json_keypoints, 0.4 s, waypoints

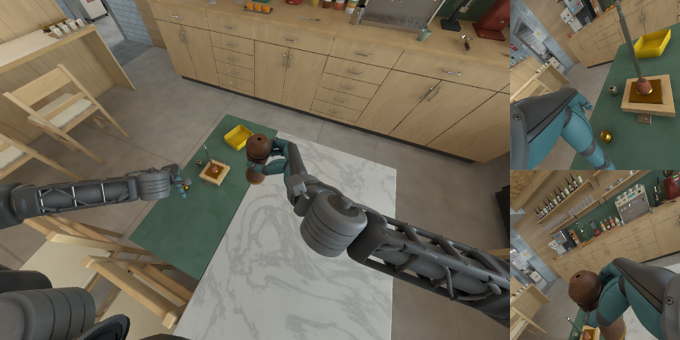R 444 125 342, 7 89 -46, 100 -8 0, 46, tips 16 16 124, 21 77 125, 4 76 125, -12 73 121. L 375 428 62, 1 0 -100, -72 -69 -1, 72, tips 15 12 123, 15 -106 124, 6 -44 76, -10 -40 66. Base. Head 25 59. Camera 221 29 677, 47 22 -86, 43 -90 0
{"right": {"points": [436.2, 18.4, 396.8, 411.2, 127.4, 342.1, 477.1, 122.4, 341.9], "thumb": [15.8, 15.7, 124.4], "index": [20.9, 77.2, 125.4], "middle": [3.9, 76.5, 125.4], "ring": [-12.2, 72.5, 121.4]}, "left": {"points": [374.2, 428.4, 181.7, 342.4, 396.6, 61.3, 408.5, 460.4, 62.1], "thumb": [15.2, 12.2, 123.0], "index": [15.4, -105.8, 123.7], "middle": [6.0, -43.6, 76.3], "ring": [-9.9, -40.2, 65.9]}, "base": [0.0, 0.0, 0.000], "head": [0.439, 1.031]}

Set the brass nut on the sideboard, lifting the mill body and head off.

{"right": {"points": [436.2, 18.4, 397.1, 418.5, 126.8, 342.4, 469.9, 122.9, 342.2], "thumb": [16.3, 32.3, 121.5], "index": [20.1, 67.1, 123.5], "middle": [4.6, 70.7, 123.8], "ring": [-11.6, 71.0, 121.3]}, "left": {"points": [385.4, 419.5, 196.0, 357.9, 397.4, 75.8, 406.2, 450.9, 76.5], "thumb": [15.3, -1.6, 124.6], "index": [15.2, -93.2, 125.3], "middle": [6.1, -43.4, 74.5], "ring": [-9.9, -40.2, 66.0]}}
